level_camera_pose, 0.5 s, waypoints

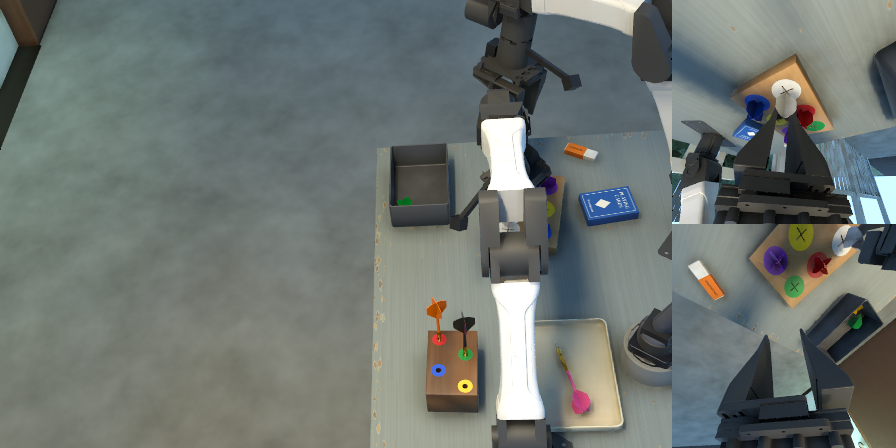R 187 1173 1252, -16 98 -12, -66 -20 -73, 40. L 139 1256 1087, 28 94 18, -54 0 84, 17. Camera 1323, -10 75 65, 99 13 0
R547793563484598488434480427040 L535814522528594518446500584017

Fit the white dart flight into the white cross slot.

L535815522528594518447500584016
